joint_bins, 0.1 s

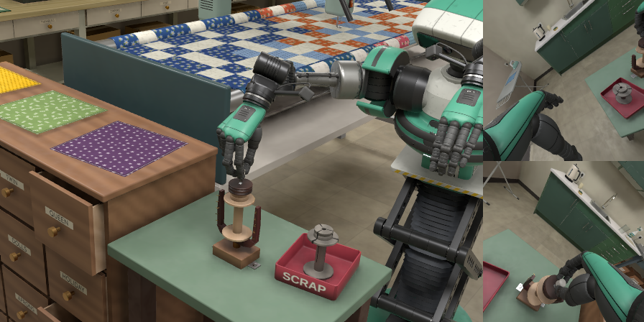R joints 103 47 -69 81 66 -81 34, 670 -265 215, 0 0 -100, 100 -5 0, 9, tips 16 35 125, 24 58 126, 7 60 125, -10 43 56, -22 42 51. L joints 123 41 -76 105 79 -96 62, 525 103 308, 0 0 -100, -100 0 0, 96, tips 15 12 123, 21 -106 124, 4 -106 125, -13 -107 122, -28 -104 102. Torso joints 170. Base. Camera 1645 346 780, -76 -48 -43, -55 83 6

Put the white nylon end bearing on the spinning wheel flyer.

127 128 128 128 127 129 128 0 128 128 128 128 128 128 128 128 128 128 128 128 128 128 128 128 128 128 128 128 128 128 255 128 128 128 128 128 128 128 128 128 128 128 128 128 128 128 128 128 128 128
